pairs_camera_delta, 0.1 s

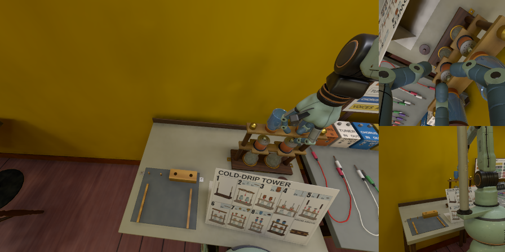R 335 25 490, -1 60 80, 10 -79 60, 27, tips 0 -24 145, 18 10 143, -18 10 143. Base. Head 6 52. Camera 1516, 0 -62 -79

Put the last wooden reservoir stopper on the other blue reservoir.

position x=+18 y=+38 z=+26 rotation rx=-0.4 ry=+0.1 rz=-0.1 grip=-10 thumb thumb_x=+0 thumb_y=+0 thumb_z=+1 index index_x=+0 index_y=+0 index_z=+1 middle middle_x=+0 middle_y=+0 middle_z=+1 | base forward=+0 left=+0 turn_left=+0.0
